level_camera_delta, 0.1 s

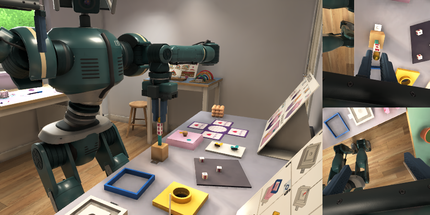R -296 4 476, 0 100 0, -62 0 -79, 110. L -5 233 743, 0 100 -1, 83 0 -55, 18. Base. Camera 1199, 0 26 97, 100 0 0

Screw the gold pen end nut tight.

R500500500 L500500500500498500509 B500500500
